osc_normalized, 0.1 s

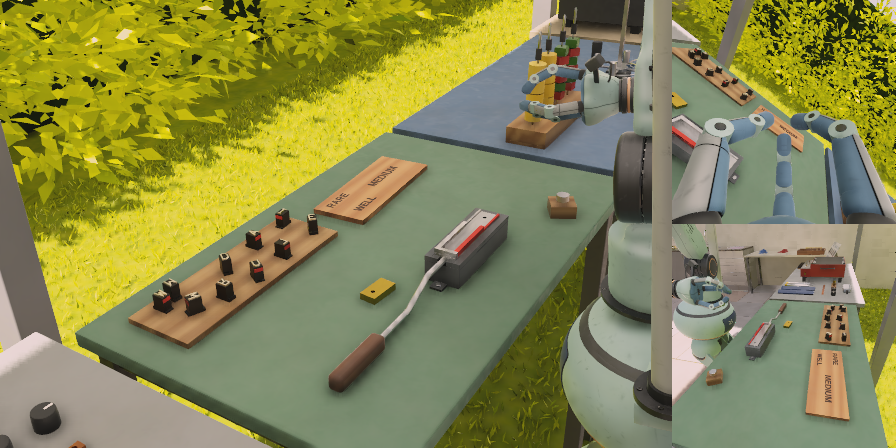R 255 -296 278, 98 18 -12, 19 -98 7, 21, tips 0 -22 145, 15 9 144, -15 9 144. Base. Camera -140 961 745, 48 -74 -48, -85 -52 -5

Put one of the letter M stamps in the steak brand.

[0.000, 0.000, 0.000, 0.000, 0.000, 0.000, 0.53, 0.000, 0.000, 0.000, 0.000, 0.000, 0.000, 0.000, 0.000, 0.000, 0.044, 0.082, -0.016]
